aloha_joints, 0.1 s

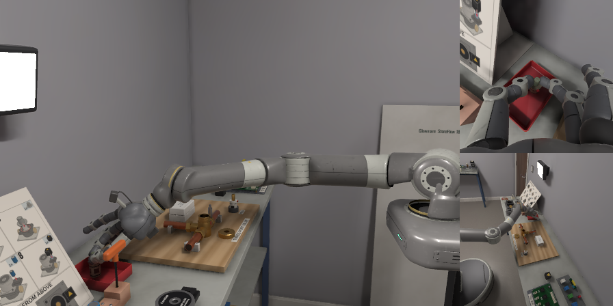R joints 24 95 96 72 71 -56 -48, 926 220 927, 73 29 -62, 45 -89 11, 8, tips 0 -16 175, 30 95 176, 0 15 178, -30 95 176. Torso joints 724. Base. Camera 443 1036 1379, 16 -96 -21, -99 -16 -1
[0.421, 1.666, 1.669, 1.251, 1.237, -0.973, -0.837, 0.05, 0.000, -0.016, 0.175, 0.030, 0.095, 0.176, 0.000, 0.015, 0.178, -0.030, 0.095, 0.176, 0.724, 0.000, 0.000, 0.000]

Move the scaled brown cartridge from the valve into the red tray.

[0.425, 1.658, 1.670, 1.257, 1.246, -0.980, -0.835, 0.08, 0.000, -0.020, 0.175, 0.030, 0.096, 0.176, 0.000, 0.017, 0.177, -0.030, 0.095, 0.176, 0.724, 0.000, 0.000, 0.000]
